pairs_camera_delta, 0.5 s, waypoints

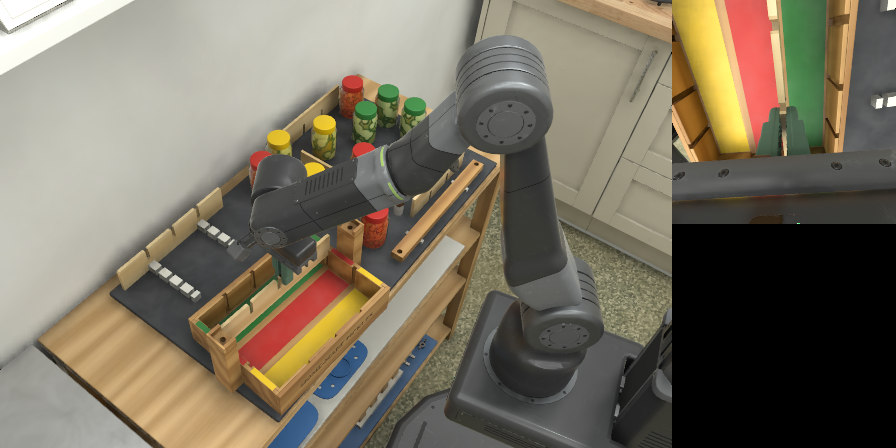R -89 88 1156, -3 64 77, -75 -52 40, 5. Base. Camera 1056, 3 -64 -77

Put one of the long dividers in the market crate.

position x=-2 y=+26 z=+30 grip=-5 | base forward=+0 left=+0 turn_left=+0.0
